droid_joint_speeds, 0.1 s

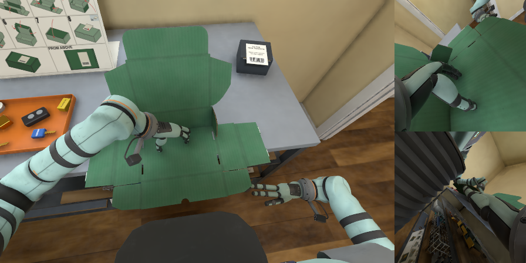R joints -20 35 3 103 147 -94 -77, 231 -244 720, 12 67 -73, 13 72 69, 25, tips 46 87 62, 23 120 82, 4 129 85. L joints 45 34 -42 121 82 -91 24, 390 16 834, 0 -1 -100, -27 96 -1, 68, tips 13 2 104, 17 -79 105, 3 -79 104. Torso joints 199. Base. Head -8 50. Camera 156 -12 1303, 50 -9 -86, -14 -99 2

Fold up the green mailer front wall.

[0.05, -0.37, -0.31, 0.30, -0.55, 0.37, 0.10, 0.69, 0.000, 0.000, 0.000, 0.000, 0.000, 0.000, 0.000, 0.000, 0.000, 0.00, 0.00, 0.00, 0.00, 0.00, 0.00, 0.00, 0.16, 0.000, 0.000, 0.000, 0.000, 0.000, 0.000, 0.000, 0.000, 0.000, 0.000, 0.000, 0.000, 0.00, 0.00, 0.00]
